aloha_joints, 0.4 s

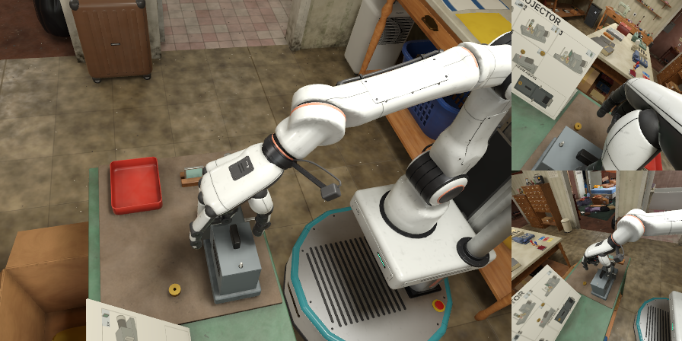R joints -7 -2 101 -11 48 -8, 638 100 211, 4 8 -100, 100 4 5, 68, tips 22 6 176, 21 127 178, 9 62 105, -14 57 94, -30 55 85. Torso joints 320. Base. Camera 760 455 893, -25 -57 -78, -96 26 11
[-0.116, -0.036, 1.756, -0.194, 0.846, -0.134, 0.50, 0.022, 0.006, 0.176, 0.021, 0.127, 0.178, 0.009, 0.062, 0.105, -0.014, 0.057, 0.094, -0.030, 0.055, 0.085, 0.320, 0.000, 0.000, 0.000]

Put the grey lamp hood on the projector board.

[-0.143, -0.081, 1.800, -0.295, 0.872, -0.005, 0.50, 0.022, 0.005, 0.177, 0.022, 0.127, 0.178, 0.009, 0.062, 0.105, -0.014, 0.057, 0.093, -0.030, 0.055, 0.085, 0.320, 0.000, 0.000, 0.000]
